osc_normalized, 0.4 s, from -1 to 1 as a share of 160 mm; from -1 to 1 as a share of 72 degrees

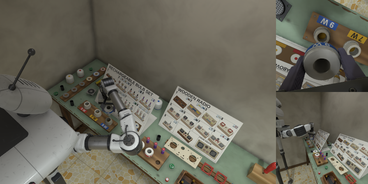R 591 8 145, -1 0 -100, -61 79 1, 58. Base. Camera 35 -566 1199, 56 37 -74, 62 -78 7

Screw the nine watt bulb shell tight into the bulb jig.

[0.000, 0.014, -0.081, -0.003, -0.002, 0.029, 0.13, 0.000, 0.000, 0.000]
